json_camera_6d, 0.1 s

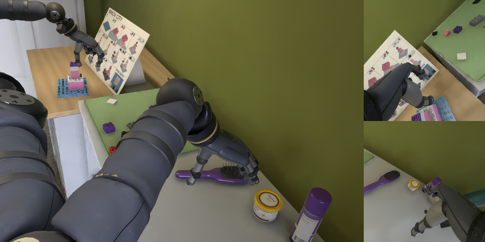R 76 112 636, -8 82 56, 96 -9 27, 96, tips 15 -12 123, 21 106 124, 4 106 125, -13 107 122, -28 104 102. L -375 -233 1259, -9 83 55, -95 10 -30, 55, tips 15 -12 124, 24 -82 125, 7 -82 125, -10 -40 66, -21 -39 60. Base. Camera 1492, 9 -83 -56
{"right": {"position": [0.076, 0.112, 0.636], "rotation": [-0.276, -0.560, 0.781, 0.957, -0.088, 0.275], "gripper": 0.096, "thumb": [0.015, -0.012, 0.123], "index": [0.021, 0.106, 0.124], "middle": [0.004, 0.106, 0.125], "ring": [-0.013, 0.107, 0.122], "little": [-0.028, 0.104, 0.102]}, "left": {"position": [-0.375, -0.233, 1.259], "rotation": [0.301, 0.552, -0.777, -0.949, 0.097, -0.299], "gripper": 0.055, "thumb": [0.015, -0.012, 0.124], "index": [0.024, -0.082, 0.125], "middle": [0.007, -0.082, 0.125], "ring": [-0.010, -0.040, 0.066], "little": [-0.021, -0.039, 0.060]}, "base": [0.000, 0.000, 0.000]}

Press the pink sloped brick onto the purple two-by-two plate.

{"right": {"position": [0.076, 0.113, 0.637], "rotation": [-0.276, -0.560, 0.781, 0.957, -0.088, 0.275], "gripper": 0.096, "thumb": [0.015, -0.012, 0.123], "index": [0.021, 0.106, 0.124], "middle": [0.004, 0.106, 0.125], "ring": [-0.013, 0.107, 0.122], "little": [-0.028, 0.104, 0.102]}, "left": {"position": [-0.329, -0.212, 1.239], "rotation": [0.301, 0.551, -0.778, -0.950, 0.098, -0.298], "gripper": 0.042, "thumb": [0.016, -0.021, 0.123], "index": [0.023, -0.078, 0.125], "middle": [0.007, -0.077, 0.124], "ring": [-0.010, -0.040, 0.065], "little": [-0.021, -0.039, 0.059]}, "base": [0.000, 0.000, 0.000]}
